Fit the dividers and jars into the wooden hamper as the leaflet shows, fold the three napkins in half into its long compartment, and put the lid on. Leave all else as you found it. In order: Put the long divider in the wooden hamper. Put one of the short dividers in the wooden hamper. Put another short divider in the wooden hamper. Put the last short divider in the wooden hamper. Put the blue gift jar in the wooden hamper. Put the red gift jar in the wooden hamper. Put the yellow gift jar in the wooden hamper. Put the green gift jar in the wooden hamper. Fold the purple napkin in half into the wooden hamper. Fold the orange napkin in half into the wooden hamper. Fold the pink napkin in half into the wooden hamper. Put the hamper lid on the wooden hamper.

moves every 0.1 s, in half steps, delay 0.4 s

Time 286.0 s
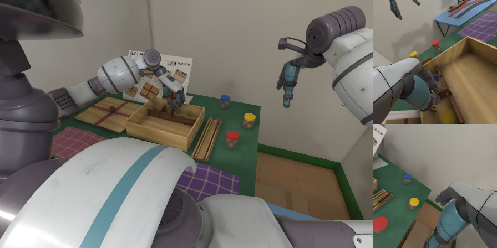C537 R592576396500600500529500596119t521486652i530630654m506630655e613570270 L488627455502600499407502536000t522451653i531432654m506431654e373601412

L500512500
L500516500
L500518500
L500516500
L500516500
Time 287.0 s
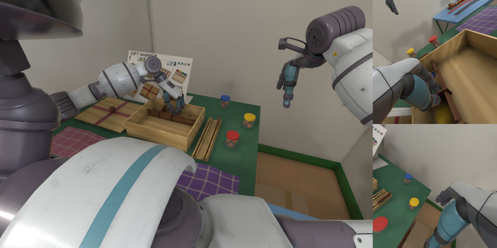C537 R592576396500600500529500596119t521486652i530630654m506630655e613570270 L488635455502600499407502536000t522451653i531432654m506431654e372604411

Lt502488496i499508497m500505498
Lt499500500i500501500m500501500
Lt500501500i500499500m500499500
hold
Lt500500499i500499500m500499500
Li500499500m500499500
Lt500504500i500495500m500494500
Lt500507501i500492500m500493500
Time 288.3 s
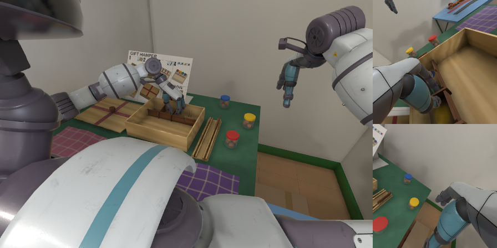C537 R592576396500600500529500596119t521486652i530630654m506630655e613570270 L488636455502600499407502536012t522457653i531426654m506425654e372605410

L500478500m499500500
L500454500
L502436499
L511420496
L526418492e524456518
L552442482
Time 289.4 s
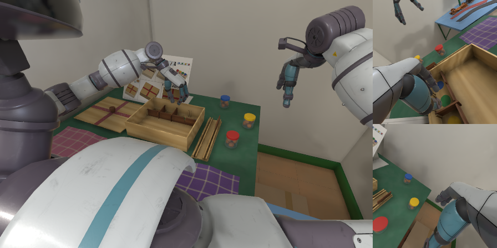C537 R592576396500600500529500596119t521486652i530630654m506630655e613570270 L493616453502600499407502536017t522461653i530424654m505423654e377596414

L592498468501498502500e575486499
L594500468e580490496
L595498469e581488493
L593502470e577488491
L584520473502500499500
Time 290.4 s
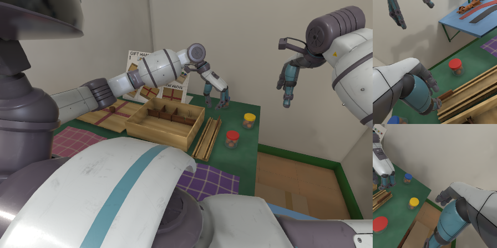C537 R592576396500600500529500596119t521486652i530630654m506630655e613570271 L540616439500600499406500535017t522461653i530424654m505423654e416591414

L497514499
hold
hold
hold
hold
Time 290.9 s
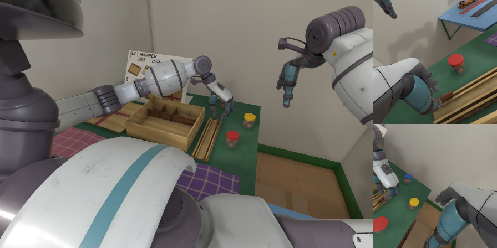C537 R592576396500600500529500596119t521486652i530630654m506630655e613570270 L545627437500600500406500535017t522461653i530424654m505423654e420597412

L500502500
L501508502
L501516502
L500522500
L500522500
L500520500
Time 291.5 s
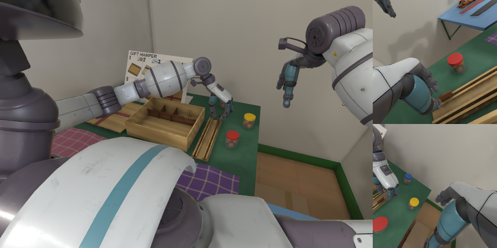C537 R592576396500600500529500596119t521486652i530630654m506630655e613570270 L545629437500600500406500535017t522461653i530424654m505423654e420597412

L500514500
L500510500
hold
L500502500
Lt500498500m500502500
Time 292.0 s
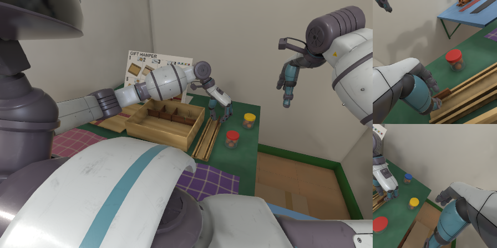C537 R592576396500600500529500596119t521486652i530630654m506630655e613570270 L545634437500600500406500535017t522461653i530424654m505423654e420600411

Lt500494500i500504501m500505500
Lm500505500
Lt500495500i500505500m500505500
Lt500495500i500506500m500505500
Lt499495500i500507500m500505500
Lt499497500i500507500m500506500
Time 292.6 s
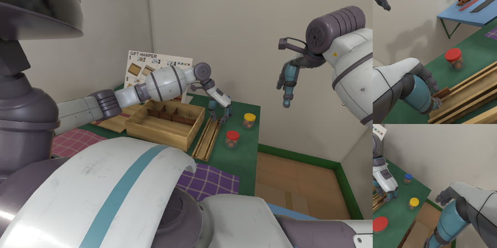C537 R592576396500600500529500596119t521486652i530630654m506630655e613570270 L545635437500600500406500535014t522459653i530424655m505425655e420601411

Lt501490496i500507497m501503498
Lt502480492i499512494m501505496
Lt503471488i499516492m501507495
Lt503474489
Lm500509496
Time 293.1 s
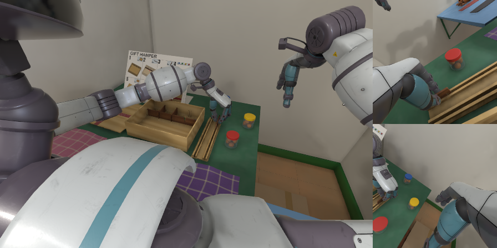C537 R592576396500600500529500596119t521486652i530630654m506630655e613570270 L545634437500600500406500535002t521454654i530432656m505432655e420600411

hold
Lt503475490
hold
hold
L500494500
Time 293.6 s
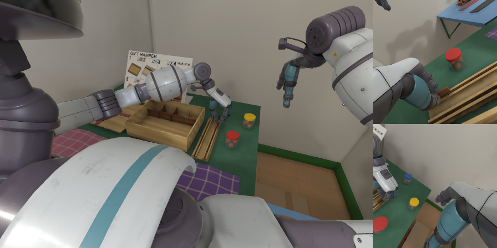C537 R592576396500600500529500596119t521486652i530630654m506630655e613570270 L545635437500600500406500535000t522451653i530432655m505432654e420601411

L500486500
L500470500
L500458500e500472509
L500440500
L498426501
L496414500
L488414502
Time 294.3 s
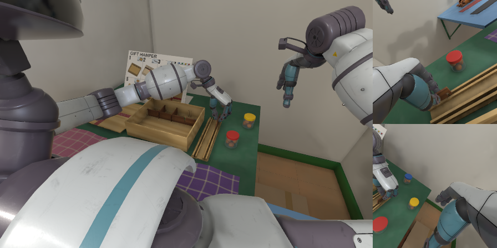C537 R592576396500600500529500596119t521486652i530630654m506630655e613570270 L545631437500600500406500535000t522451653i530432655m505432654e420599411

L460436511
L428466520e441488517
L408492524e419504516
L404498525e417510512
L405502524498502501500e419512507
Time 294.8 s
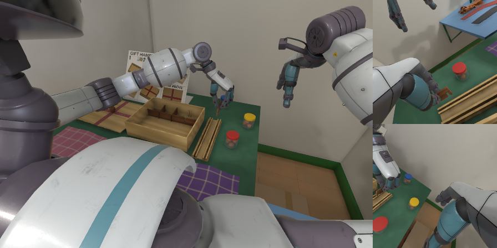C537 R592576396500600500529500596119t521486652i530630654m506630655e613570270 L543612438500600500406500535000t522451653i530432655m505432654e420590414

L406502525
L408504524
L412512522
L435532516i499518492
L465550508
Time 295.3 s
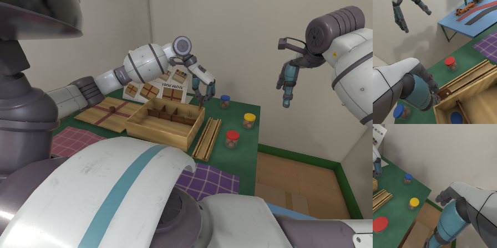C537 R592576396500600500529500596119t521486652i530630654m506630655e613570270 L521609443500600500407500536000t522451653i530432655m505432654e402590417

L491558500
L499546503e493516495
L500532500
L500518500500502500500
hold
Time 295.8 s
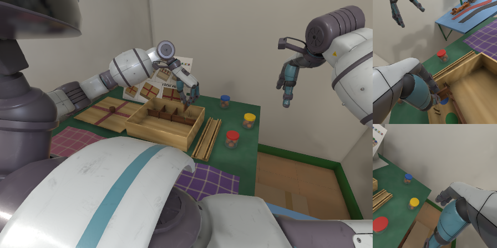C537 R592576396500600500529500596119t521486652i530630654m506630655e613569270 L505616446500600500407500536000t522451653i530432655m505432654e387596415

hold
hold
L502502503499500498500
L501504506499502494500
L501508506
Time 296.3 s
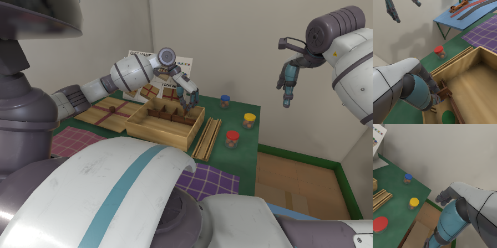C537 R592576396500600500529500596119t521486652i530630654m506630655e613569270 L505622447500600500407500537000t522451653i530432655m505432654e386599414

L500508504
L501510502
L501512502
L500516500
L500516500
L500518500
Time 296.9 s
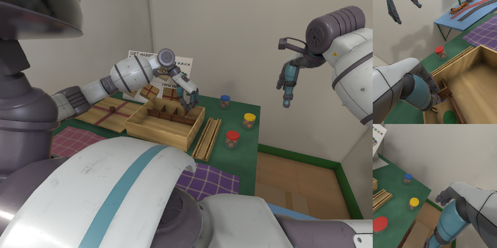C537 R592576396500600500529500596119t521486652i530630654m506630655e613569270 L506623448503600499407503537000t522451653i530432655m505432654e386600414

L500516500
L500516500
L500514500
L500516500
L500516500
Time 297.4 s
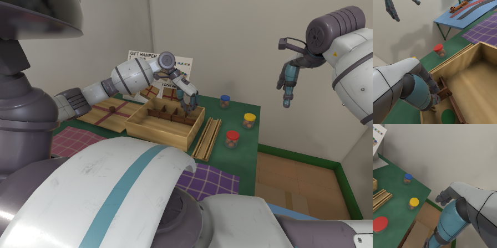C537 R592576396500600500529500596119t521486652i530630654m506630655e613569270 L506627448503600499407503537000t522451653i530432655m505432654e386602413

L500516500
L500516500
L500516500
L500514500
L500512500
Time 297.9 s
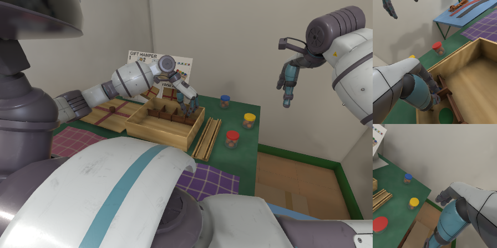C537 R592576396500600500529500596119t521486652i530630654m506630655e613569270 L506631448503600499407503537000t522451653i530432655m505432654e386604412

L500510500
hold
hold
Lt502487496i499509497m501505498
Lt501500500i500501500m500501500
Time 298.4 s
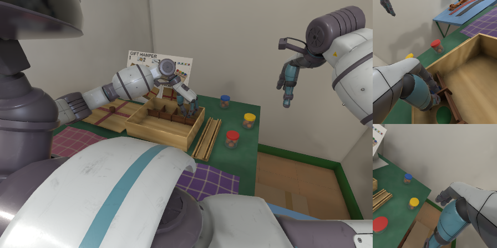C537 R592576396500600500529500596119t521486652i530630654m506630655e613569270 L506635448503600499407503537000t522451653i530432655m505432654e385606412

Lt500501500i500499500m500499500
L500506500
Lt500500499i500499500m500499500
Li500499500m500499500
Lt500504500i500495500m500495500
Lt500508500i500492499m500493500
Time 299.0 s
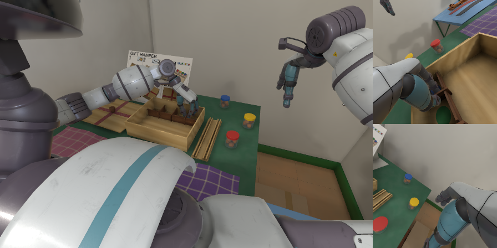C537 R592576396500600500529500596119t521486652i530630654m506630655e613569270 L506635448503600499407503537003t522454653i530431655m505431655e385606412

Li500494500
Lt500503500i500497500m501497500
hold
hold
hold
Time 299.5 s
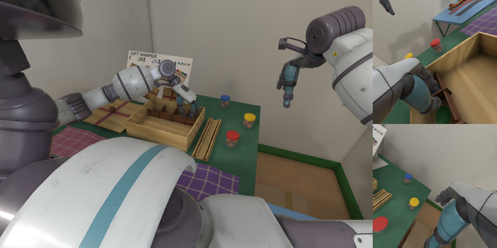C537 R592576396500600500529500596119t521486652i530630654m506630655e613569270 L506636448503600499407503537014t522459653i530425654m505425654e385606412

hold
L500490500
L500476500e499484507
L500450500e500472512
L501430502t500502500i500498500m500498500e505464513
L507416505497494499500t500505500i500495500m500495500e511458515
L517416513497486499500t500509500i500492500m500492500
L529440523497474499500t500510500i500490500m500490500
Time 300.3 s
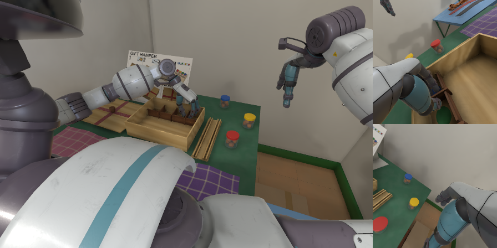C537 R592576396500600500529500596119t521486652i530630654m506630655e613570270 L506634448503600499407503537018t522461653i530423655m506423654e385605412

L539466528497468499500t500511500i500489500m500489500
L544490533495464498500t500511500i500489500m500489500
L545498534495462498500t500512500i500489500m500489500
L545502534496462497500t500512500i500489500m500489500
L544502533497462499500t500511500i500489500m500489500
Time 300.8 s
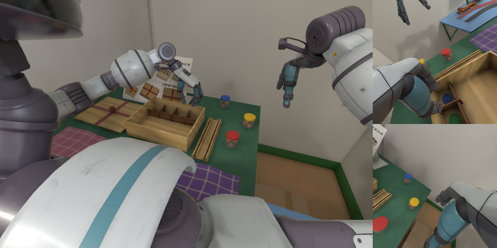C537 R592576396500600500529500596119t521486652i530630654m506630655e613570270 L509615450503600498404504529034t521469653i530415655m506415654e388596415

L544500533499462498500t500508500m500492500
L544500533498462497500
L545500532498462497500
L545500532497462499500e531486501
L545500534497462499500e532482500
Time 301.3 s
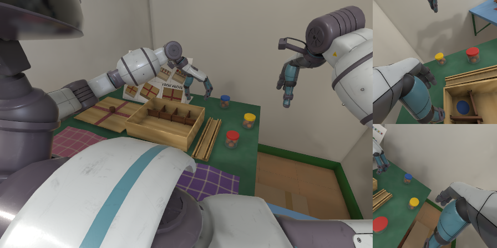C537 R592576396500600500529500596119t521486652i530630654m506630655e613570270 L519614459505600494400505497070t521487653i530397655m506397655e395594416

L544500533496462497500e532484500
L544502533498462497500
L545502532499462498500
L546500533499462498500
L545500532497462499500
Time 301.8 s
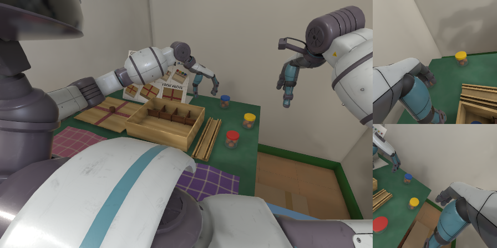C537 R592576396500600500529500596119t521486652i530630654m506630655e613570271 L530613467508599493406505465078t521491653i530393655m506393655e403590416

L544502533497462499500
L544500533497462499500
L544502533499462498500
L545502532499462498500
L545502532499462498500
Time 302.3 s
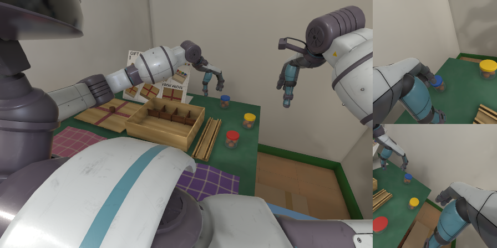C537 R592576396500600500529500596119t521486652i530630654m506630655e613570270 L541613475512599492423504437078t521491653i530393655m506393655e414587416

L545500532497462499500e572468480
L545510532497462499500e575458478
L543520531497464499500e573456475
L531536522500474500500e553472479
L516550512502484499500e525492491
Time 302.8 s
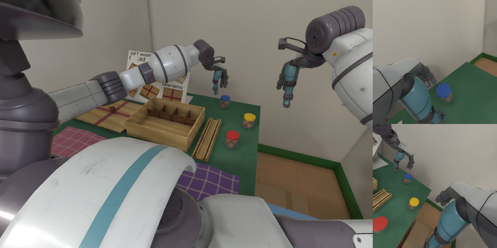C537 R592576396500600500529500596119t521486652i530630654m506630655e613570271 L552613484516599493447502415078t521491653i530393655m506393655e430582413

L506548506e503502498
L498532505e499502503
L498514501
hold
hold
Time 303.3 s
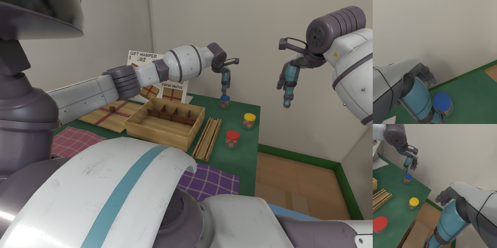C537 R592576396500600500529500596119t521486652i530630654m506630655e613570270 L561619490518598494470500405078t521491653i530393655m506393655e444574408

hold
hold
L500502500t500496500i500503500m500504500
L500506500t500495500i500502500m500501500e501492502
L500512500t500489500i500505500m500503500e501492502
